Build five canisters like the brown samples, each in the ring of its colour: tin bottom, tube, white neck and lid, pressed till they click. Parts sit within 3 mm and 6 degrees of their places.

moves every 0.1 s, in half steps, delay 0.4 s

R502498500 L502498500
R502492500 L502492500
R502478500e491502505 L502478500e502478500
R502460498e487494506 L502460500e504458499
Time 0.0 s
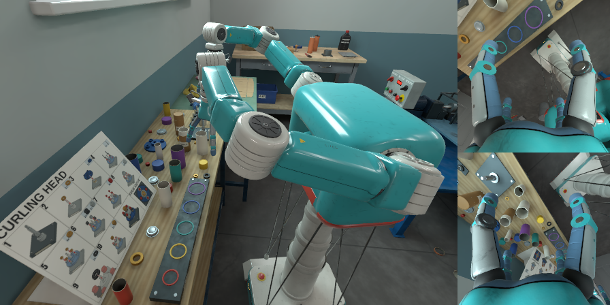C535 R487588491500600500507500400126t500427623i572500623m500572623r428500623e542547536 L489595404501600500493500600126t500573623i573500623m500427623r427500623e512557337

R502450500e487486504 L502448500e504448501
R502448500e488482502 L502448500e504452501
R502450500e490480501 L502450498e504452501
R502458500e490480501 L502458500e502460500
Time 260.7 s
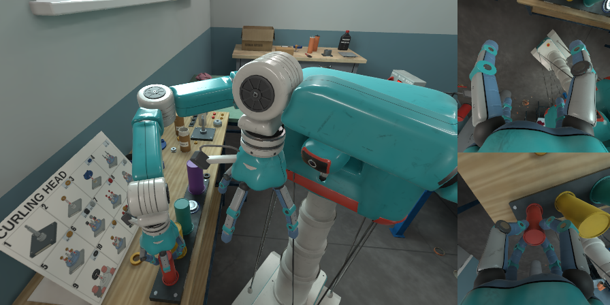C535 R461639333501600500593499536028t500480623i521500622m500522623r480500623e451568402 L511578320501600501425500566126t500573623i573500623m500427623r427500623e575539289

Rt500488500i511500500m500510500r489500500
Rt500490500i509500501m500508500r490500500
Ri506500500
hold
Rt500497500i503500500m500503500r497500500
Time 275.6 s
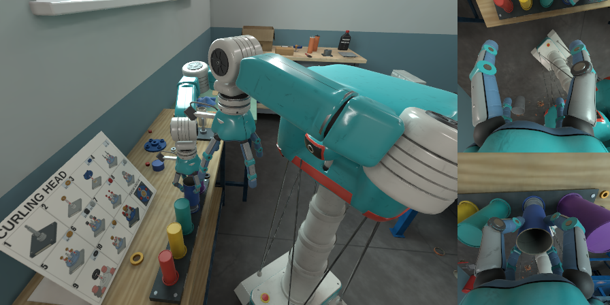C535 R469636396500600500580500560044t500472623i529500623m500530623r471500623e471567466 L502578352501600500448500586126t500573623i573500623m500427623r427500623e554539303

R500510502i472502487m501471487r528502487
R500508502i472502487m501471487r528502487
R502506500i472502487m501471487r528502487
R502506500i472502487m501471487r528502487
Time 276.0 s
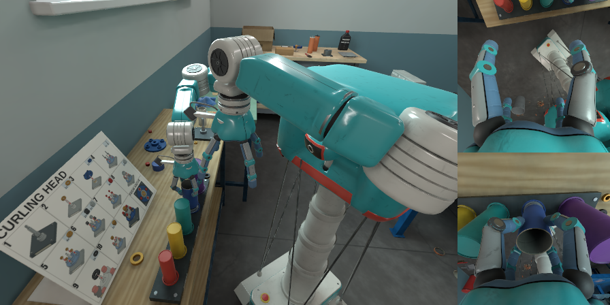C535 R467640396502600501580497560044t500472623i529500623m500530623r471500623e471569465 L502578352501600500448500586126t500573623i573500623m500427623r427500623e554539303

R502504500i472502487m501471487r528503487
R502502500i472503487m501471487r528503487
Ri472503487m501471487r528503487
R502502502i472503487m501471487r528503487
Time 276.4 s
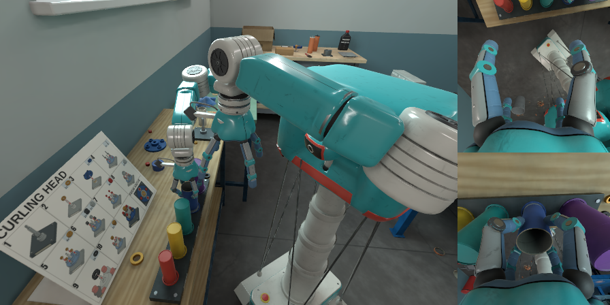C535 R467642396502600501580498560044t500472623i529500623m500530623r471500623e471570465 L502578352501600500448500586126t500573623i573500623m500427623r427500623e554539303

Ri472503487m501471487r528503487
Ri472503487m501471487r528503487
Ri472503487m501471487r528503487
R502500502i472503487m501471487r528503487
R502492502i472503487m501471487r528503487
R504486502500504500500i472503487m501471487r528503487
R504484501500514500500i472503487m501471487r528503487
R504490501500520500500i472503487m501471487r528503487
R504494501500520502500i472503487m501471487r528503487
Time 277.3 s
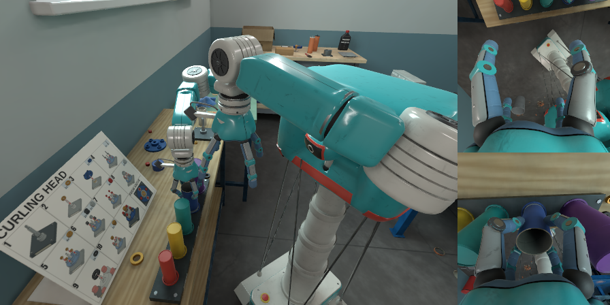C535 R467642396502600501580498560044t500472623i529500623m500530623r471500623e471571465 L502578352501600500448500586126t500573623i573500623m500427623r427500623e554539303

R502500502500516502500i472503487m501471487r528503487
R502504502500508500500i472503487m501471487r528503487
R502506502i472503487m501471487r528503487
R502506500i472503487m501471487r528503487
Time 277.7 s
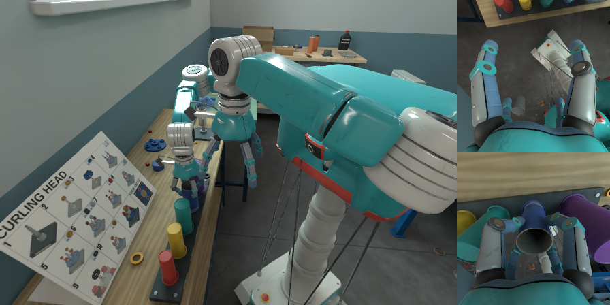C535 R467640396502600501584497555044t500472623i530500623m500530623r471500623e471570465 L502578352501600500448500586126t500573623i573500623m500427623r427500623e554539303

R502506500i472503487m501471487r528503487
R502504500i472503487m501471487r528503487
R502502500i472503487m501471487r528503487
Ri472503487m501471487r528503487
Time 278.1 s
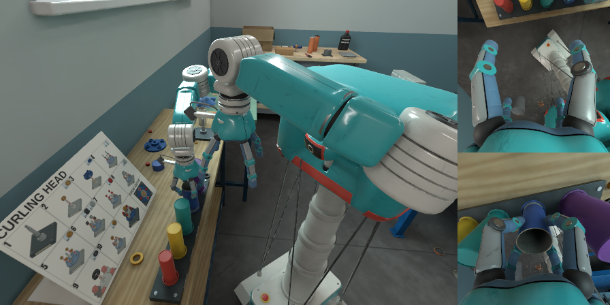C535 R468641396502600501588498547044t500472623i530500623m500530623r471500623e472571465 L502578352501600500448500586126t500573623i573500623m500427623r427500623e554539303

Ri472503487m501471487r528503487
Ri472503487m501471487r528503487
Ri472503487m501471487r528503487
R502500502i472503487m501471487r528503487
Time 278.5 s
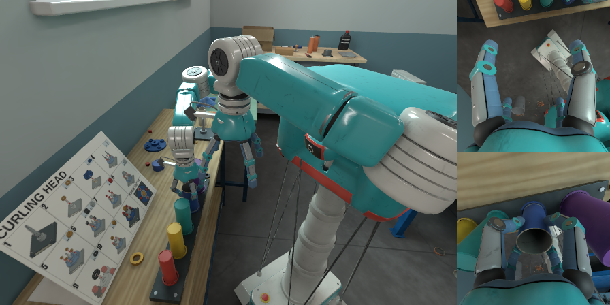C535 R467643396502600501588498547044t500472623i530500623m500530623r471500623e472571465 L502578352501600500448500586126t500573623i573500623m500427623r427500623e554539303

R502508502i472503487m501471487r528503487
R502514500i472503487m501471487r528503487
R502514500t500519492i472503487m501471487r528503487
R502520502i472503487m501471487r527503487
R502522502i472503487m501471487r527503487
R502524502t500520491i473500488
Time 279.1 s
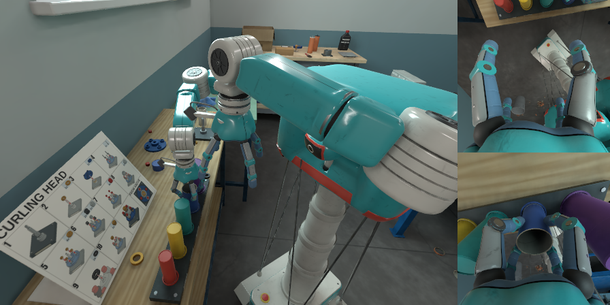C535 R468644396502600501588498547044t500472623i530500623m500530623r471500623e472572465 L502578352501600500448500586126t500573623i573500623m500427623r427500623e554539303

hold
hold
hold
R502510502t500517493i477500491m500475490r523500491
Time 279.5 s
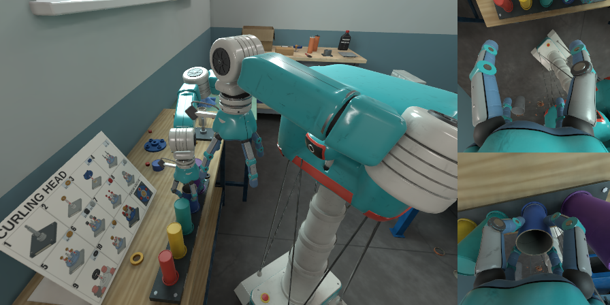C535 R468644396501600501588499547044t500473623i529500622m500530623r471500622e472572465 L503578352501600500448500586126t500573623i573500623m500427623r427500623e554539303

R502500502t500507498i490500497m500489497r510500497
R502498502500500500500t500499500i500500501m500501500r500500501
R502498500t500498500i501500500m500502500r499500500
Rt500498500i502500500m500502500r498500500
Rt500497500i503500500m500503500r497500500
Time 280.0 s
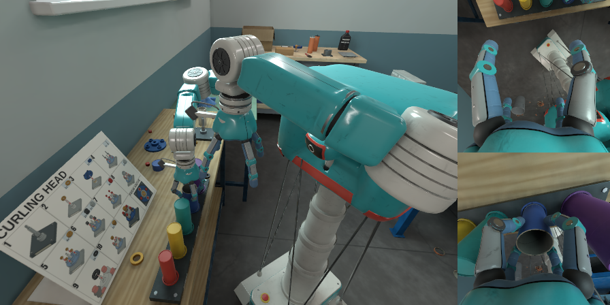C535 R468644396501600501588498547044t500473623i530500622m500530623r471500622e472572465 L503578352501600500448500586126t500573623i573500623m500427623r427500623e554539303

Rt500489500i511500500m500510500r489500500
Rt500489500i511500500
R502496502i507500500m500507500
hold
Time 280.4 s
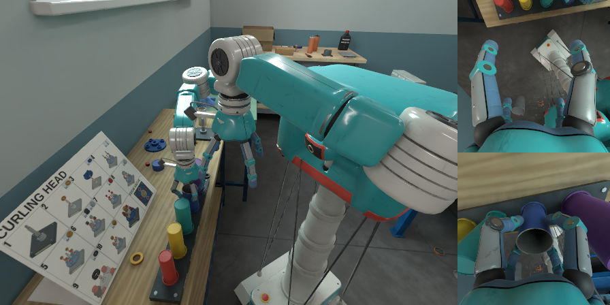C535 R468644396501600501588498547050t500470623i532500623m500533623r469500623e472572465 L502578352501600500448500586126t500573623i573500623m500427623r427500623e554539303

R502494500m500501500
R502490500
R502482500
R500468502
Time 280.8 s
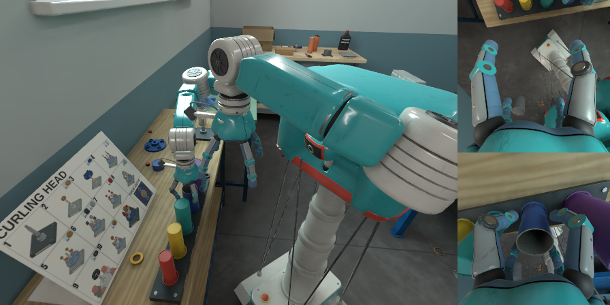C535 R468644396502600501588498547067t500460623i541500623m500541623r460500623e472572465 L502578352501600500448500586126t500573623i573500623m500427623r427500623e554539303

R502452502
R501434504
R502422514500504500500
R501420540500510500500
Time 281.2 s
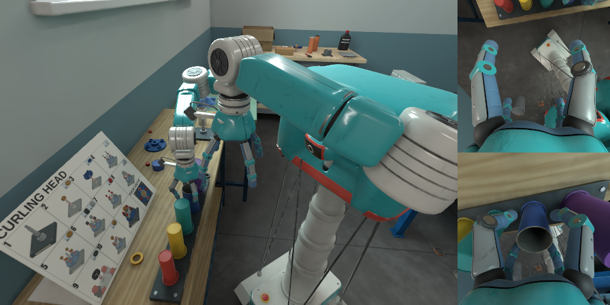C535 R468643396502600501588498547071t500458623i542500623m500542623r458500623e472571465 L502578352501600500448500586126t500573623i573500623m500427623r427500623e554539303

R500428566500518500500e516450565
R501452591500522500500
R499474601500526500500
R499490607502528500500
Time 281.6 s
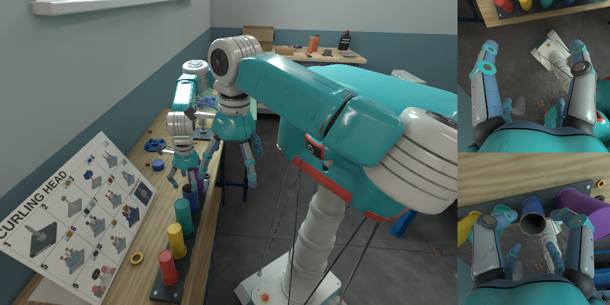C535 R468632397501600501588498547071t500458623i542500623m500542623r458500623e472565468 L502578352501600500448500586126t500573623i573500623m500427623r427500623e554539303

R499498607502528500500
R499498607500528500500
R499498607500528500500
R499498607500526500500
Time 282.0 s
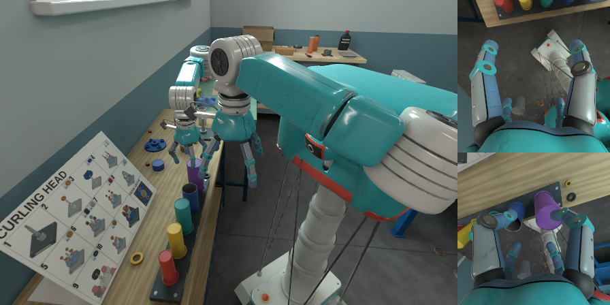C535 R467619415501600500595499532071t500458623i542500623m500542623r458500623e477556485 L502578352501600500448500586126t500573623i573500623m500427623r427500623e554539303

R497498606500526500500
R497498606500528500500
R499498607500528500500
R499498607500528500500
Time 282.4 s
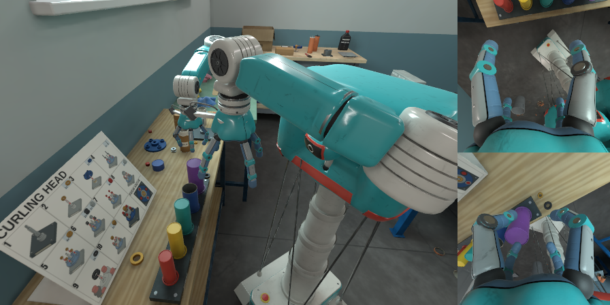C535 R467619438501600501599499511071t500458623i542500623m500542623r458500623e490550504 L502578352501600500448500586126t500573623i573500623m500427623r427500623e554539303

R499498607500528500500
R497498606500528500500e562474522
R497498606500528500500
R497498606500528500500
